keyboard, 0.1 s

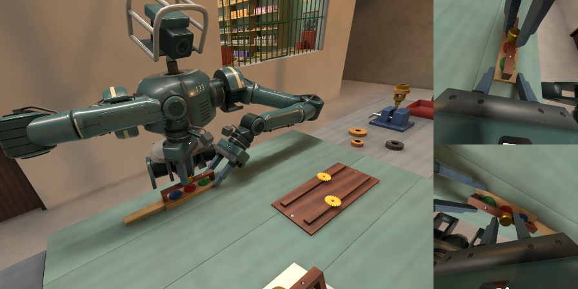R -117 354 488, 1 100 -1, -28 -1 -96, 33. L -51 395 529, -67 61 -43, -54 0 84, 47. Base. Camera 415, -4 47 88, 100 10 0

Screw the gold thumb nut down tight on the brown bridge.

R> x18 L> x11
